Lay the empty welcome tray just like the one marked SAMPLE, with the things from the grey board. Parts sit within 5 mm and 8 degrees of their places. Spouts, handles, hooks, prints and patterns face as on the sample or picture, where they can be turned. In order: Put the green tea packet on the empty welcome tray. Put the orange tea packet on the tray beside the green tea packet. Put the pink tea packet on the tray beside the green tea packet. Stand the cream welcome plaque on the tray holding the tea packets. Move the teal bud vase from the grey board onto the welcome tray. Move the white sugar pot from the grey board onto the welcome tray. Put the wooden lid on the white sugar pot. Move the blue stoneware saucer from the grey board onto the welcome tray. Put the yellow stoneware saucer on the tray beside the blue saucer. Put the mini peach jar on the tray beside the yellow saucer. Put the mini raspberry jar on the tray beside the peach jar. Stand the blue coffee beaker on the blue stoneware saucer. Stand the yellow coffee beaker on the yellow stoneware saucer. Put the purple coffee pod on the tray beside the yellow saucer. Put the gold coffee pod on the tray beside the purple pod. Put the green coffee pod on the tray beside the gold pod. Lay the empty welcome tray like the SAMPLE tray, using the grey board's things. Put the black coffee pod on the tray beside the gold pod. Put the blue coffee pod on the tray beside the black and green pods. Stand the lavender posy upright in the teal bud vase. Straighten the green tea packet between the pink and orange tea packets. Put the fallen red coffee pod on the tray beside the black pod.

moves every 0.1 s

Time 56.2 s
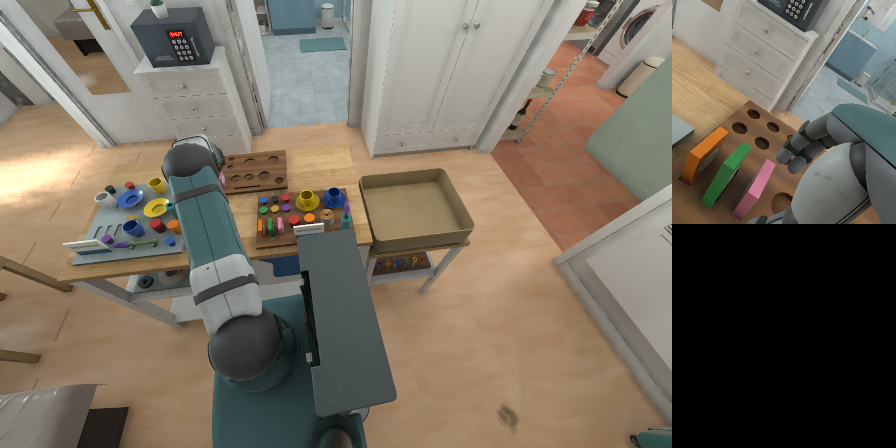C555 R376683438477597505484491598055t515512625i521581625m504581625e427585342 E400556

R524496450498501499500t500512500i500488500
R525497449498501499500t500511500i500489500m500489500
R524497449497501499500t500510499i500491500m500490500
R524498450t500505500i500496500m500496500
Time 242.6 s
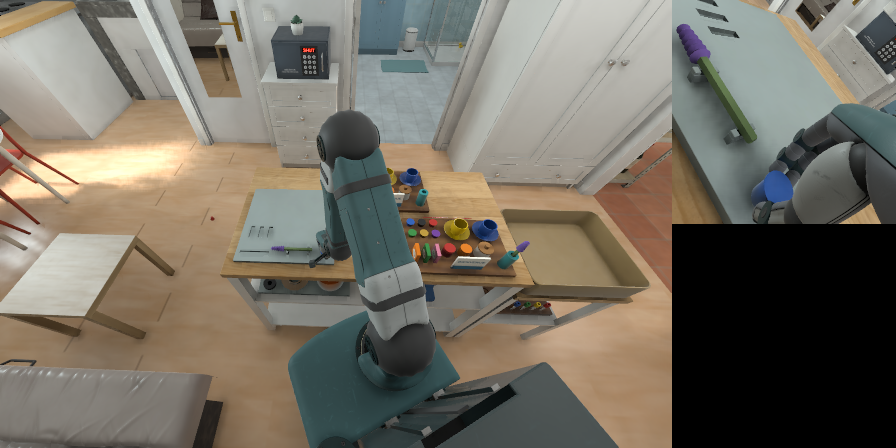C553 R486701370499600503466496594024t515525624i521564625m504563626e502562338 E476553

Rm500500499
hold
Rt500504499i500497499
Ri500496499m500498499
hold
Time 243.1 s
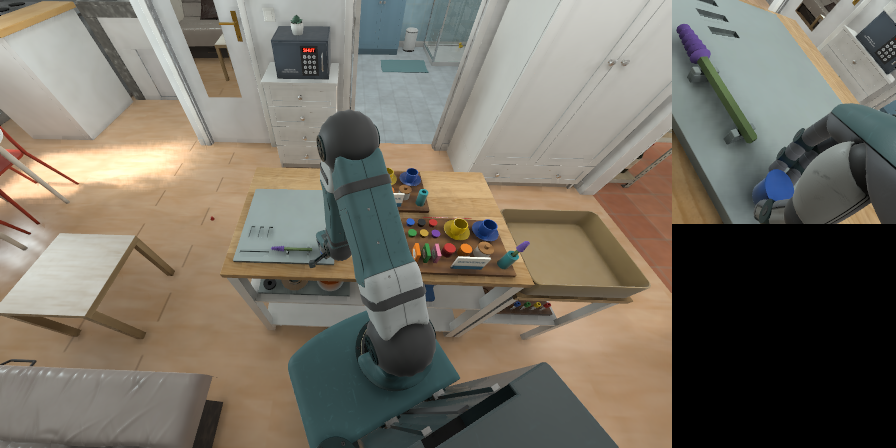C553 R486701370499600503466496594023t515526624i521564625m504564626e502562338 E476553

hold
R500492500
R501483501
R502470507501501500500
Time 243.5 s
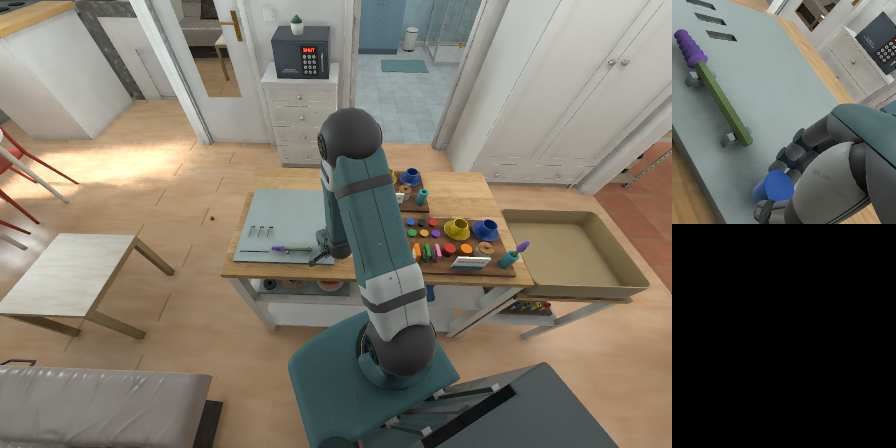C553 R486698370499600504466496594023t515526624i521564625m504564625e503559335 E476553

R504463515501502500500
R507466531501504500500
R511477545501506500500
R513489553502507500500
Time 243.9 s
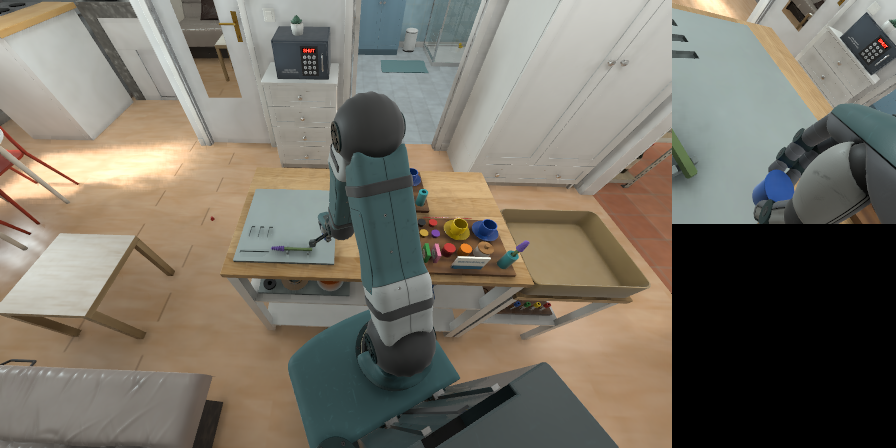C552 R489686382499600505471495596023t515526624i521564625m504564625e508550329 E476553

R513496556503506500500
R514498556503506500500
R514499556503505500500
R514499556503505500500
